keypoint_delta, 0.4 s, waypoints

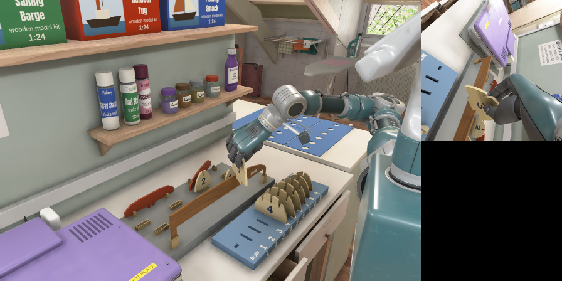R 88 443 803, -20 89 42, -84 7 -53, 1, tips 16 39 124, 21 57 126, 4 53 124, -13 49 121, -28 60 109. Base. Camera 686, 0 42 91, 100 0 0

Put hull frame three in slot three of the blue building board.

R587586508447501466464499461t501520491i500489496m500496497r501497499l500500500 B500500500
